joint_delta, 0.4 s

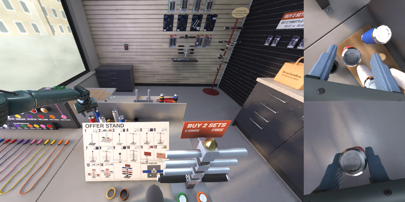R joints 117 69 -99 58 -114 100 65, 452 -673 418, 5 -40 -91, -99 -13 1, 36. L joints 96 41 -124 59 -92 55 65, 636 433 174, 30 26 -92, 66 -75 0, 55. Torso joints 460. Base. Head 1 34. Camera 118 1 626, 83 2 -56, 2 -100 0

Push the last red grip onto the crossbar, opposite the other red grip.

R501500500501500501500464 L440484502465492452503500 B500500500 E499500
